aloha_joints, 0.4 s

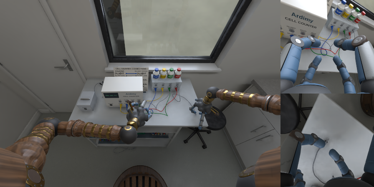R joints 65 82 -125 88 81 -56 -49, 611 -503 870, -1 0 -100, 22 98 0, 22, tips 0 -21 163, 146 0 157, 0 21 163, -143 0 161. L joints 47 53 -125 138 -20 -89 -116, 539 -11 1083, 85 -23 -48, 38 -39 84, 56, tips 0 38 179, 37 0 179, 0 -38 179, -38 0 179. Torso joints 505. Base. Head 0 50. Camera 113 -3 1745, 64 0 -77, 0 -100 0
[0.815, 0.920, -2.185, 2.407, -0.347, -1.560, -2.021, 0.29, 0.000, 0.038, 0.179, 0.037, 0.000, 0.179, 0.000, -0.038, 0.179, -0.038, 0.000, 0.179, 1.142, 1.424, -2.173, 1.541, 1.419, -0.973, -0.863, 0.11, 0.000, -0.021, 0.163, 0.146, 0.000, 0.157, 0.000, 0.021, 0.163, -0.143, 0.000, 0.161, 0.505, 0.000, 0.000, 0.000, 0.001, 0.874]

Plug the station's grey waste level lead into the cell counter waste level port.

[0.816, 0.920, -2.186, 2.408, -0.349, -1.560, -2.020, 0.29, 0.000, 0.038, 0.179, 0.038, 0.000, 0.178, 0.000, -0.039, 0.178, -0.039, 0.000, 0.179, 1.127, 1.367, -2.199, 1.479, 1.387, -0.939, -0.874, 0.11, 0.000, -0.020, 0.162, 0.146, 0.000, 0.157, 0.000, 0.021, 0.163, -0.147, 0.000, 0.156, 0.505, 0.000, 0.000, 0.000, 0.002, 0.874]
